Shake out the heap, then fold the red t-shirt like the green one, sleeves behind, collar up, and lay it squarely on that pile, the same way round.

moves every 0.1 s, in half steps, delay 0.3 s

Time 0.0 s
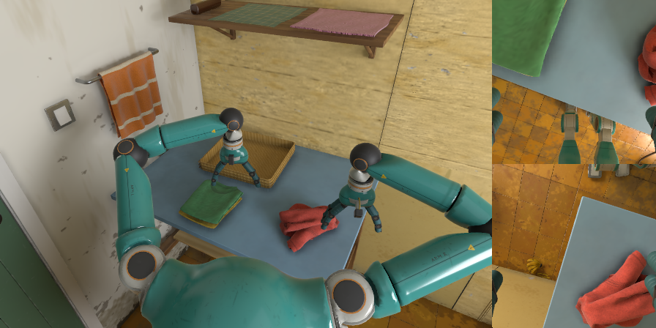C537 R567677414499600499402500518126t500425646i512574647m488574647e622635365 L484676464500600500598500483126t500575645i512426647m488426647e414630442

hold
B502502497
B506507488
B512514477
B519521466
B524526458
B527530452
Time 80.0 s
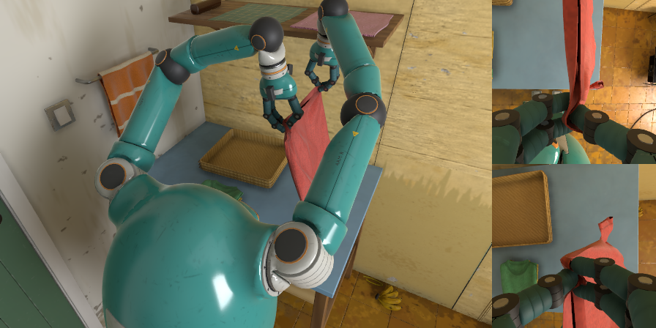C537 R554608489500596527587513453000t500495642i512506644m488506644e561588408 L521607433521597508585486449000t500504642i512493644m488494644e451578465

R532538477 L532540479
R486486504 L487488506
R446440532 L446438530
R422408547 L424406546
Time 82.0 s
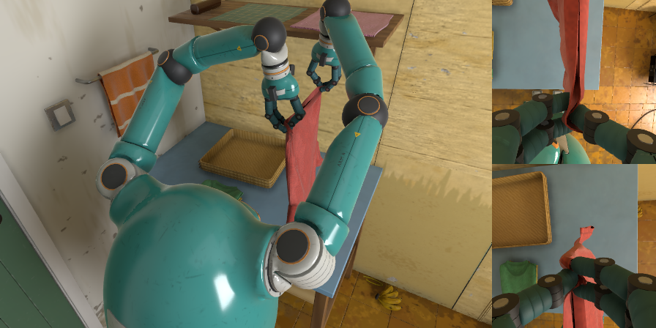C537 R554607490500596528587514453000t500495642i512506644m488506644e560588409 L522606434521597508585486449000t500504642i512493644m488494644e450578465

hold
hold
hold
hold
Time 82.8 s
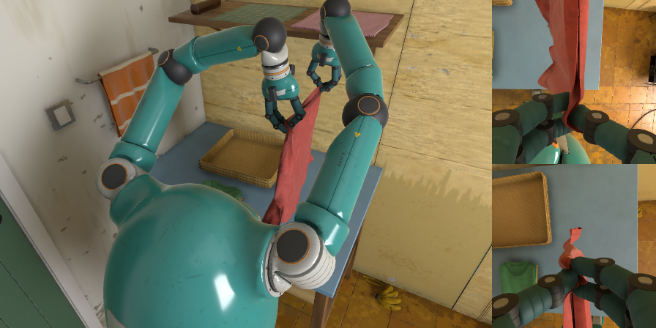C537 R554607490500596528587514453000t500495642i512506644m488506644e560588409 L522606434521597508585486449000t500504642i512493644m488494644e450578465

hold
hold
hold
hold
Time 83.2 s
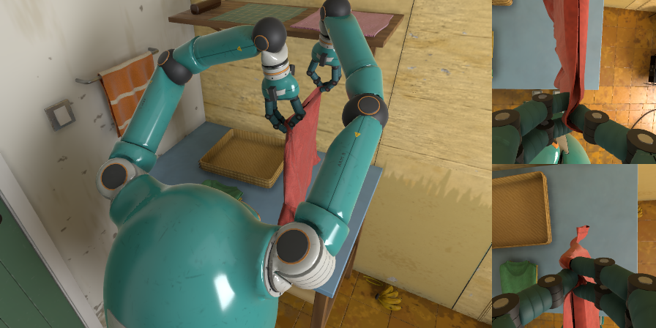C537 R554607490500596528587514453000t500495642i512506644m488506644e560588409 L522606434521597508585486449000t500504642i512493644m488494644e450578465

hold
hold
hold
hold
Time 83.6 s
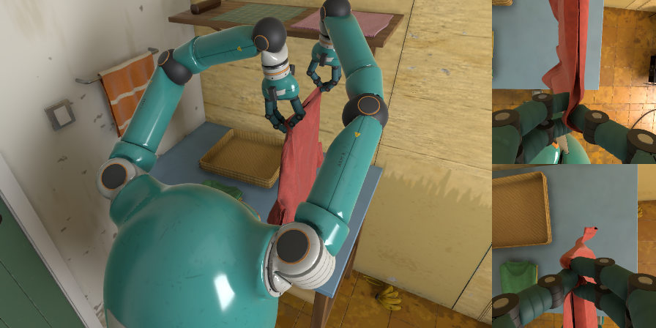C537 R554607490500596528587514453000t500495642i512506644m488506644e560588409 L522606434521597508585486449000t500504642i512493644m488494644e450578465

hold
hold
hold
hold
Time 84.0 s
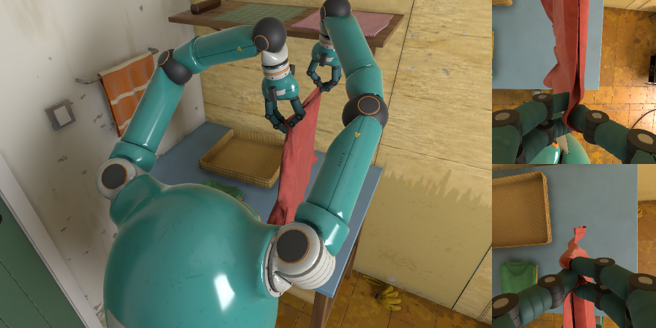C537 R554607490500596528587514453000t500495642i512506644m488506644e560588409 L522606434521597508585486449000t500504642i512493644m488494644e450578465

hold
hold
hold
hold
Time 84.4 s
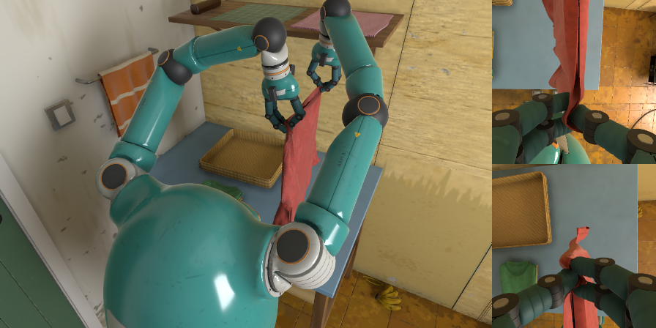C537 R554607490500596528587514453000t500495642i512506644m488506644e560588409 L522606434521597508585486449000t500504642i512493644m488494644e450578465

hold
hold
hold
hold
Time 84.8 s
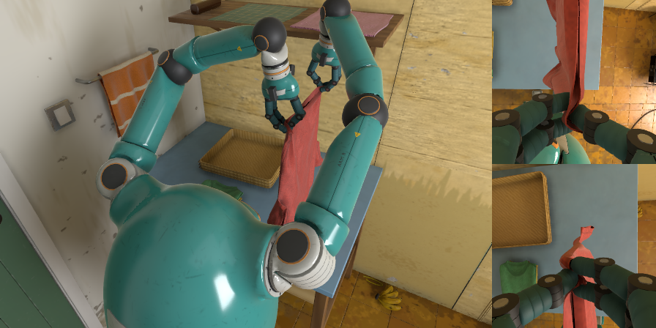C537 R554607490500596528587514453000t500495642i512506644m488506644e560588409 L522606434521597508585486449000t500504642i512493644m488494644e450578465

hold
hold
hold
hold
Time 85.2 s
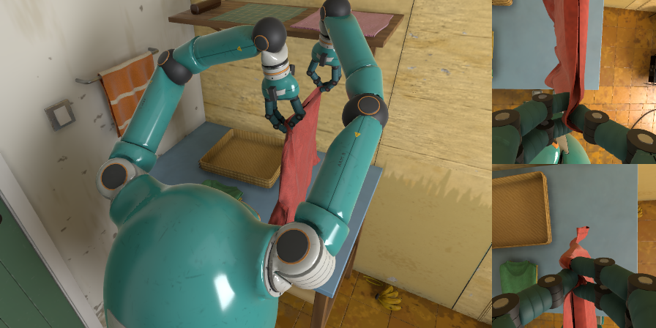C537 R554607490500596528587514453000t500495642i512506644m488506644e560588409 L522606434521597508585486449000t500504642i512493644m488494644e450578465

hold
hold
hold
hold
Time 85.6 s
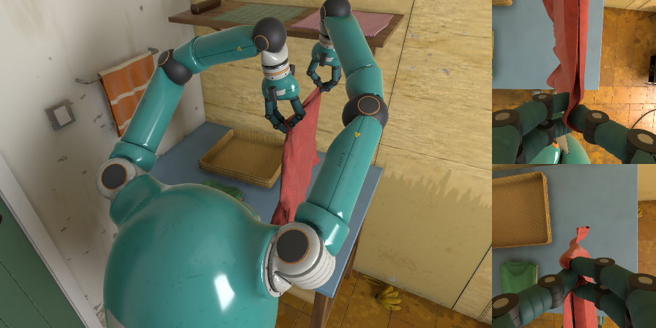C537 R554607490500596528587514453000t500495642i512506644m488506644e560588409 L522606434521597508585486449000t500504642i512493644m488494644e450578465

hold
hold
hold
hold
hold
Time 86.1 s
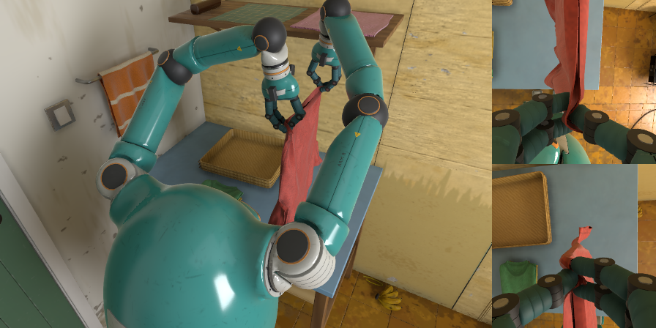C537 R554607490500596528587514453000t500495642i512506644m488506644e560588409 L522606434521597508585486449000t500504642i512493644m488494644e450578465

hold
hold
R511500495 L510500493499500498500
R524500490501500497500 L523500488497500497500
R538502481502500495500 L539500480497498497500
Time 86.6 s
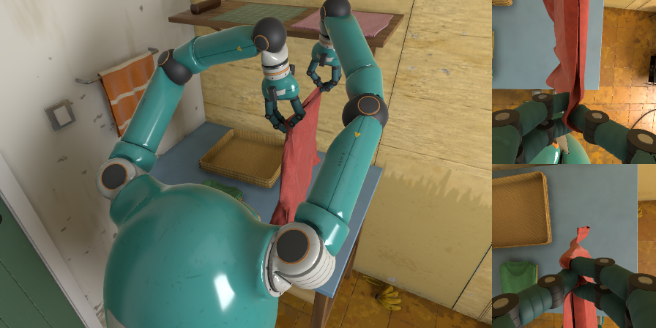C537 R554607490500596528587514453000t500495642i512506644m488506644e560588409 L522606434521597508585486449000t500504642i512493644m488494644e450578465

R550502476502500495500 L552502475496498495500
R558502472502500495500 L561502471495500493500
R560502472501500493500 L563502470495500493500
R560500472501500493500 L563502470494498492500
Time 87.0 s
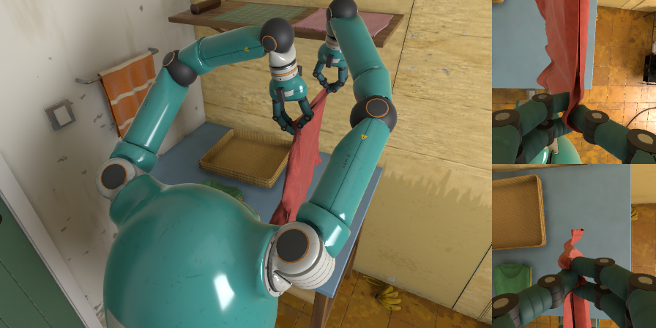C537 R562607487503596529587512453000t500495642i512506644m488506644e566588405 L529606430523597506585483451000t500504642i512493644m488494644e456578461

R560500472501500493500 L563502470494500492500
R560502472501500493500 L561500471494500492500
R560502472501500493500 L563500470494498492500
R558502472501500493500 L563502470495498493500
